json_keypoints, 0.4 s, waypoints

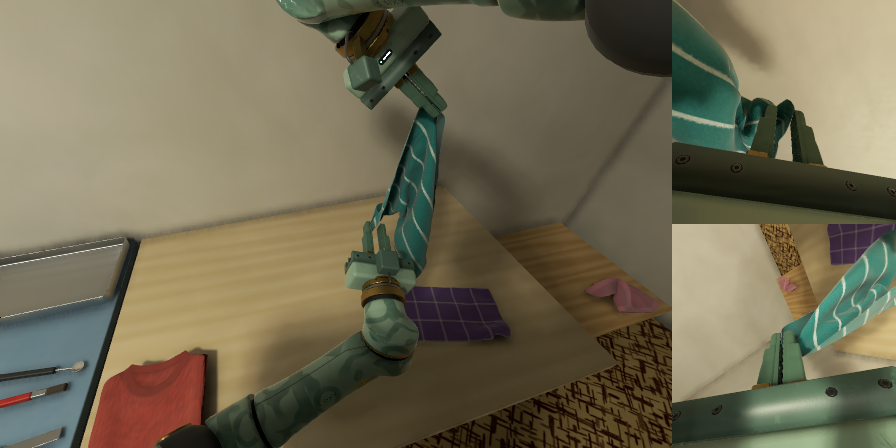R 551 -136 1259, 10 -76 -64, 3 64 -77, 2. L 547 -74 1023, 99 1 12, -4 97 26, 18. Base. Head 0 42. Camera 142 0 1403, 74 0 -67, 0 -100 0
{"right": {"points": [538.8, -44.5, 1335.0, 551.0, -143.1, 1266.9, 551.6, -129.1, 1250.2]}, "left": {"points": [427.5, -74.3, 1008.4, 545.9, -55.5, 1028.1, 547.3, -91.8, 1018.4]}, "base": [0.0, 0.0, 0.000], "head": [0.001, 0.732]}

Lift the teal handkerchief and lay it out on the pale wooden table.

{"right": {"points": [538.7, -44.4, 1335.1, 550.9, -143.5, 1267.5, 551.5, -128.7, 1249.8]}, "left": {"points": [427.7, -73.0, 1008.2, 546.4, -59.1, 1026.8, 547.2, -87.7, 1019.1]}, "base": [-0.1, 0.0, 0.000]}
